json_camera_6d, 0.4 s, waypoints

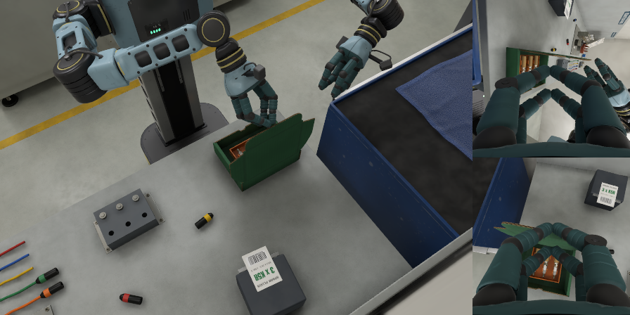R 63 -85 848, 49 79 37, -73 60 -32, 0, tips 19 -5 131, 19 8 131, -19 6 131, -19 -6 131. L 229 -171 936, -58 81 9, -36 -15 -92, 0, tips 19 5 130, 19 -8 130, -19 -7 130, -19 7 130. Base. Camera 935, -5 -51 -86
{"right": {"position": [0.063, -0.085, 0.848], "rotation": [0.473, 0.115, -0.874, -0.732, 0.602, -0.317], "gripper": 0.000, "thumb": [0.019, -0.005, 0.131], "index": [0.019, 0.008, 0.131], "middle": [-0.019, 0.006, 0.131], "ring": [-0.019, -0.006, 0.131]}, "left": {"position": [0.229, -0.171, 0.936], "rotation": [0.731, 0.570, -0.374, -0.356, -0.149, -0.922], "gripper": 0.000, "thumb": [0.019, 0.005, 0.130], "index": [0.019, -0.008, 0.130], "middle": [-0.019, -0.007, 0.130], "ring": [-0.019, 0.007, 0.130]}, "base": [0.000, 0.000, 0.000]}

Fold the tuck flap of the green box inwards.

{"right": {"position": [0.077, -0.060, 0.862], "rotation": [0.469, 0.103, -0.877, -0.730, 0.605, -0.319], "gripper": 0.000, "thumb": [0.019, -0.002, 0.130], "index": [0.019, 0.005, 0.129], "middle": [-0.019, 0.002, 0.129], "ring": [-0.019, -0.002, 0.129]}, "left": {"position": [0.229, -0.170, 0.937], "rotation": [0.731, 0.571, -0.374, -0.356, -0.149, -0.923], "gripper": 0.000, "thumb": [0.019, 0.002, 0.129], "index": [0.019, -0.004, 0.129], "middle": [-0.019, -0.003, 0.129], "ring": [-0.019, 0.003, 0.129]}, "base": [0.000, 0.000, 0.000]}
